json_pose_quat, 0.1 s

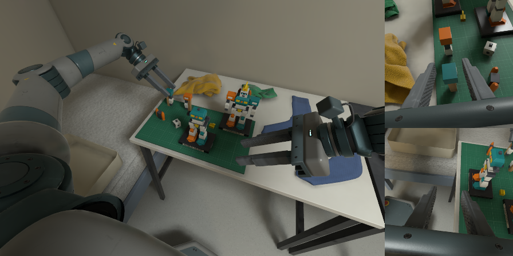R 402 51 209, -10 74 -66, 99 13 0, 47. L 637 457 101, 11 -74 -66, -99 -14 -1, 50. Camera 123 41 577, 57 33 -75, 50 -87 0
{"right": {"position": [0.402, 0.051, 0.209], "rotation": [0.310, -0.603, -0.683, -0.272], "gripper": 0.047}, "left": {"position": [0.637, 0.457, 0.101], "rotation": [0.267, 0.687, -0.598, 0.313], "gripper": 0.050}}

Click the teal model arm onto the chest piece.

{"left": {"position": [0.637, 0.458, 0.100], "gripper": 0.010}}
